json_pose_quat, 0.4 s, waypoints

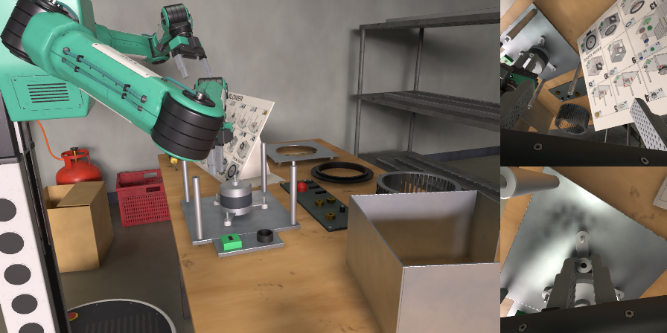R 431 -165 114, 0 -1 -100, 76 65 -1, 18. L 437 108 344, 22 -42 -88, 73 67 -14, 110. Base. Camera 251 -1157 439, 26 92 -30, 96 -28 -3
{"right": {"position": [0.431, -0.165, 0.114], "rotation": [0.004, 0.420, 0.908, -0.005], "gripper": 0.018}, "left": {"position": [0.437, 0.108, 0.344], "rotation": [0.188, 0.375, 0.894, -0.158], "gripper": 0.110}, "base": [0.000, 0.000, 0.000]}

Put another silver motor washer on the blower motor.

{"right": {"position": [0.429, -0.163, 0.080], "rotation": [0.001, 0.422, 0.906, -0.005], "gripper": 0.017}, "left": {"position": [0.437, 0.107, 0.343]}}
